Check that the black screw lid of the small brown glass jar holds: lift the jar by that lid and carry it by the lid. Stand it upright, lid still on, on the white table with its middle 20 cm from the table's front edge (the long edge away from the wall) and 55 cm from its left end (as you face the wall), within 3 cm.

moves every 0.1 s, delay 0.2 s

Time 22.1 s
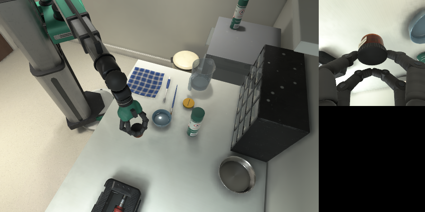C556 R479681334525591467581500559048t518469646i518533647m482505640r482495640e452625377

R488500487
R493500493500502501500
R497500497
hold
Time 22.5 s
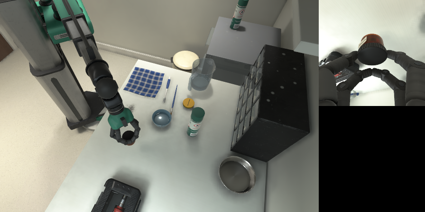C556 R474681329523591466583500556048t518469646i518533647m482505640r482495640e448625372

hold
hold
R500502500
R500508500e499508500
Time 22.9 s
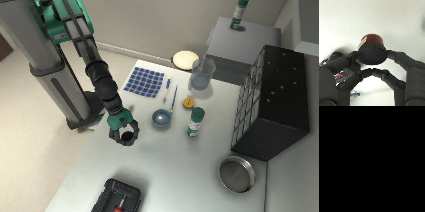C556 R474682328523591466583500556048t518469646i518533646m482505640r482495640e448625372

R500517500e500516499
R500524500e500521498
R500527500e501522497
R500528500e501522497
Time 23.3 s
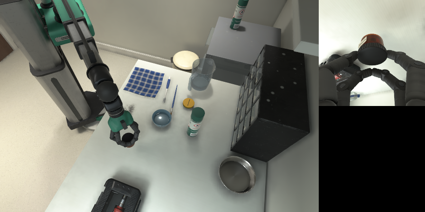C556 R474689328522591466583500556048t518469646i518533647m482505640r482495640e448632371

R500526500e500521499
R500520500e498521502
R500512500e498513503
hold
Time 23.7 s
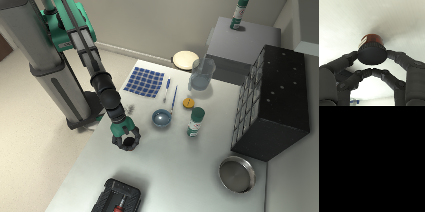C556 R474698328522591466583500556048t518469646i518533647m482505640r482495640e448642371

hold
hold
hold
hold
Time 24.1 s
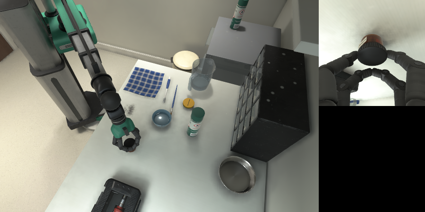C556 R474699328523591466583500556048t518469646i518533646m482505640r482495640e448643371

R500500500
hold
hold
Rt500523493i500465488m500488493r500513493
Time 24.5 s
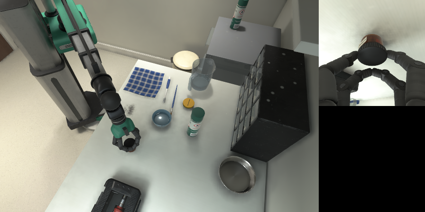C556 R474699328523591466583500556048t518469646i518533646m482505640r482495640e448643371

Rt500507498i500489498m500497498r500503498
Rt500499500i500501500m500502500r500498500
Rt500498500i500502500m500503500r500497500
Rt500497500i500503500m500504500r500496500
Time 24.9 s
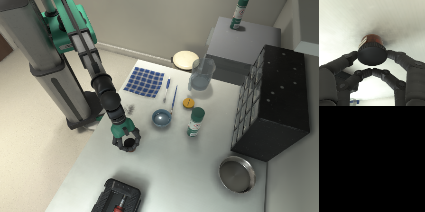C556 R474699328523591466583500556051t518468646i518534647m482506640r482493640e448643371

Rt500496500i500503500m500506501r500494501
Rt500487500i500512500m500527505r500473505
Rt500489501i500510500m500530506r500471506
Rt500495500i500505500m500526504r500475504
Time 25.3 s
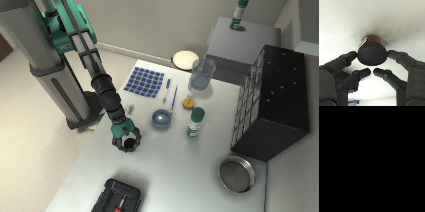C556 R474699328523591466583500556068t518458646i518542647m482522644r482478644e448643371

Rt500502501i500498500r500487502
Rt500503500r500494501
Rm500503500r500497500
Rr500498500
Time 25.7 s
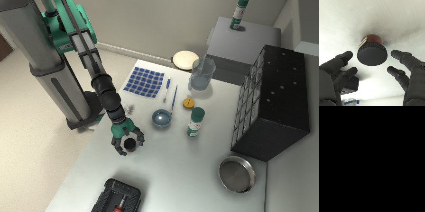C556 R474699328523591466583500556069t518458647i518543647m482541646r482459647e448643371

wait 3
R500496500e500496500
R500489500e500489500
R500481500e499482500
R500475500e499478502
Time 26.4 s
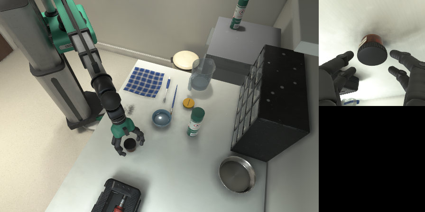C556 R474697328523591466583500556069t518458647i518543647m482542646r482458647e448641371

R500471500e497478504
R500472500e498478503
R500473500e499478501
R500473500e499479501
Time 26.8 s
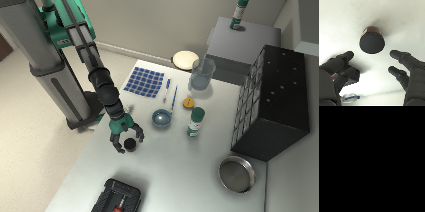C556 R474687328523591464583500556069t518458647i518543647m482542646r482458647e448630372

R500474500e499478500
R500474500e500478500
R500473500e499478500
R500476500e500479499
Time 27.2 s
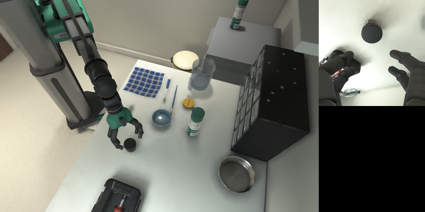C556 R474677328523591465583500556069t518458647i518543647m482542646r482458647e448620372

R500481500e502480496
R500490499e501488497
R500498500
hold
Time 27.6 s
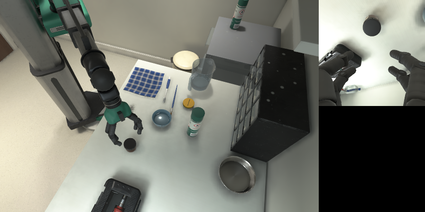C556 R474669328523591466583500556069t518458647i518543647m482542646r482458647e448612371

hold
hold
hold
hold
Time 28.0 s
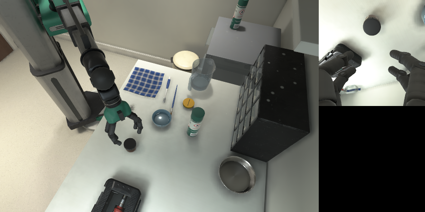C556 R474669328522591466583500556069t518458647i518543647m482542646r482458647e448613371

hold
hold
hold
hold
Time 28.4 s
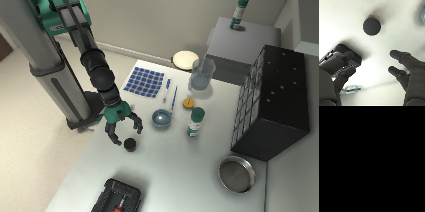C556 R474669328523591466583500556069t518458647i518543647m482542646r482458647e448613371

hold
hold
hold
hold
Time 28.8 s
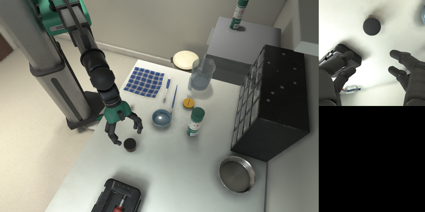C556 R474669328523591466583500556069t518458647i518543647m482542646r482458647e448613371

done
